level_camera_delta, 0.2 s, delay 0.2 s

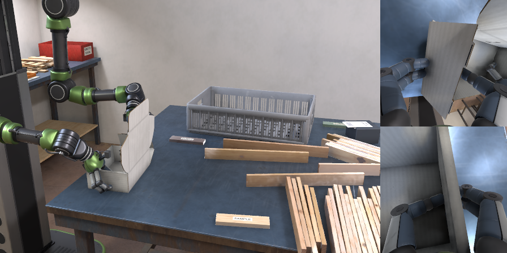R -290 713 1304, 53 81 -25, -29 -11 -95, 3, tips 0 -5 123, 12 15 128, -12 15 127. L -234 650 1571, 7 92 -38, -10 -37 -92, 50, tips 0 31 129, 12 -32 131, -12 -38 131. Base. Camera 717, 0 34 94, 100 1 0

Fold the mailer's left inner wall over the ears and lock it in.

R499511501500499499497t500504499i500490497m500494499 L491459448494490501494t500500500i500502499m500512499 B500500500
